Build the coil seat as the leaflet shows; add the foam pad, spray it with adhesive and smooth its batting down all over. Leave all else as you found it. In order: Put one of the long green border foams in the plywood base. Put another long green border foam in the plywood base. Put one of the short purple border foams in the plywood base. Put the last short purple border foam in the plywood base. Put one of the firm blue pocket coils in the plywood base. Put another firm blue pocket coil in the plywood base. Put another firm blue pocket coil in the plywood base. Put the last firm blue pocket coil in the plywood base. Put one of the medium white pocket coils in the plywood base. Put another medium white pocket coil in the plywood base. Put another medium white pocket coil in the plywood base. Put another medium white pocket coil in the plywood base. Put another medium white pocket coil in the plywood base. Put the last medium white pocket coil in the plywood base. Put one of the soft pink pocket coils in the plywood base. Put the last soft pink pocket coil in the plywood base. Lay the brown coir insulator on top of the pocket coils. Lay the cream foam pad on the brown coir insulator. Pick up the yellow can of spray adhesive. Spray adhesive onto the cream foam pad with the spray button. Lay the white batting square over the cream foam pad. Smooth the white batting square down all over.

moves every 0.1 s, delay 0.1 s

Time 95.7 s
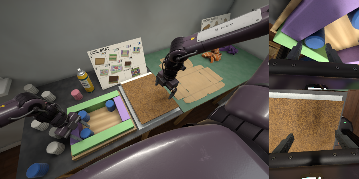C554 R542634343500600500554500416110e589515309 L431653286545588483534500594061e375555236 E475554

hold
hold
hold
L495486495501501502512
L487475489502502503500
L475482479504503506500
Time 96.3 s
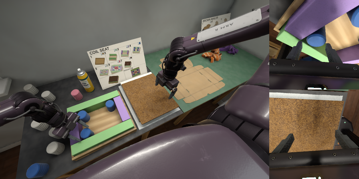C554 R542634343500600499554500416110e589515309 L428647284543589484535500594061e374552232 E475554

L464494470505505509500
L458499467505506510500
L457500466505506510500e497493461
L458501467505506511500
L459501468505506511500
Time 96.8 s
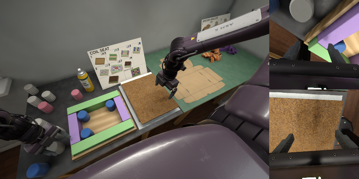C554 R542634343500600500554500416110e589515310 L406646267524597490545498589073e371549209 E475554

L459500467505506511500
L459500467505506511500
L459500468505506510500
L462502470504506510500
L473509478503504507500
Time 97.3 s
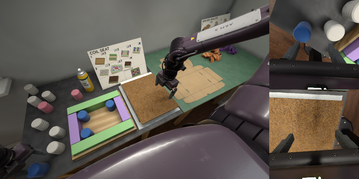C554 R542634343500600500554500416110e589515310 L383647250504600498555499583073e377554182 E475554

L486515488502502504500
L494511495
hold
hold
hold
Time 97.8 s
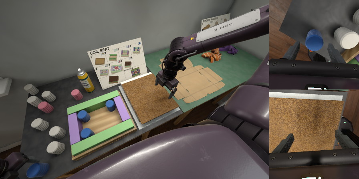C554 R542634344500600500554500416110e589515310 L379651247500600500557500582073e379555178 E475554

hold
hold
L501500501
L502499501
L502499500
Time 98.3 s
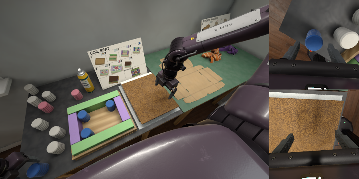C554 R542634344500600500554500416110e589515310 L380651247500600500557500582073e378555179 E475554

hold
hold
L501507499
L501515499
L501516498
L501512498
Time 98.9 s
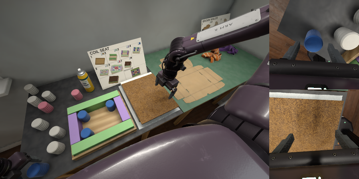C554 R542634344500600500554500416110e589515310 L380656247501600500557500582073e377555181 E475554

L501506499
hold
hold
L501499499500500501477
hold
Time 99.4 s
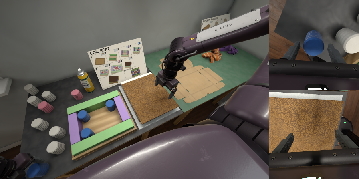C554 R542634343500600500554500416110e589515310 L380658247500600500557500582073e377555181 E475554

hold
hold
hold
hold
L501497499
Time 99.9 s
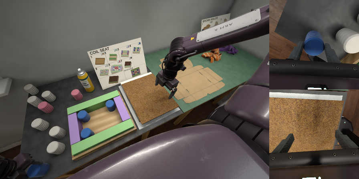C554 R542634344500600500554500416110e589515310 L380658247500600500557500582056e377555181 E475554

L501484499500500500494
L501468500
L505458503
L510457505
L509472505500499500500
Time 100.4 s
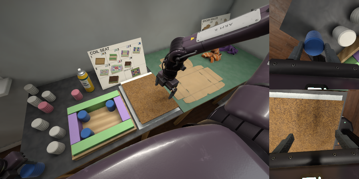C554 R542634344500600500554500416110e589515310 L381644248500600500557500582055e379555177 E475554

L507488504
L505495503
L505496502
L506496502
L506496503500499500500
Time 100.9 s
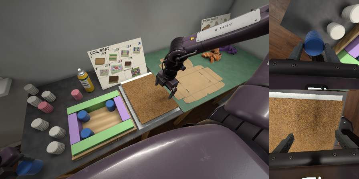C554 R542634344500600500554500416110e589515310 L385638250500600500556500583055e378554179 E475554

L506496503
L506496503
L506496503
L506496502
L506497503500500499500
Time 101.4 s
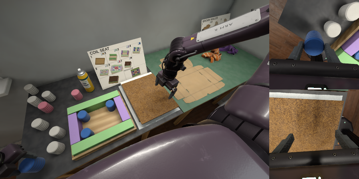C554 R542634343500600500554500416110e589515310 L388636252500600500555500583055e377554181 E475554

L507497504
L506496503
L506495503500499500500
L517496511500498501500e494492519
Re498499502 L532497521500497501500e489472540
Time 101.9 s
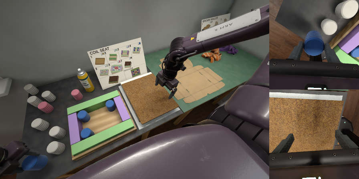C554 R542634344500600500554500416110e589515310 L391634255500600500554500584055e375552187 E475554

L540498527500497500500e489466553
L545497530500495500500
L545498528500496500500
L545500527500497499500
L544500526500497499500e511485562
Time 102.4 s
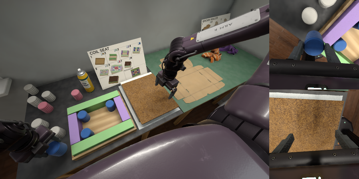C554 R542634343500600500554500416110e588515310 L413634270499600500549501587055e373537219 E475554

L543499526501496499500e517487559
L542499527501496500500e520493556
L543500527500497500500e523496554
L543500527500497499500e528495550
L542499527501496499500e531497545
